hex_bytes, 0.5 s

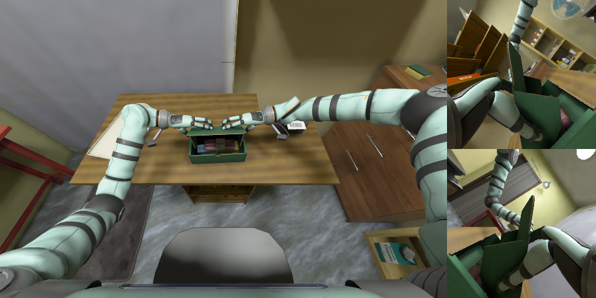R 37 427 350, -64 77 6, -76 -62 -18, 81, tips 14 -10 103, 18 89 104, 3 89 105. L -84 430 346, 56 81 15, -82 57 3, 81, tips 13 8 103, 17 -90 104, 3 -89 105. Base. Head 0 48. Camera 1317, 0 85 53, 100 0 0

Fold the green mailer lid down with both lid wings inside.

8F3768850A626E16EF0007F08097FD8008008008008008008DD8918595EA6BF925015800800800800800800800800800800800800800800
